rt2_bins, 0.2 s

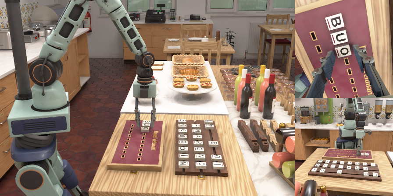R 417 -9 52, 0 0 -100, 96 -30 0, 47. Base. Camera 131 -1329 629, 21 92 -33, 97 -22 -1

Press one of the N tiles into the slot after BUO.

0 135 126 139 128 128 128 168 128 128 128
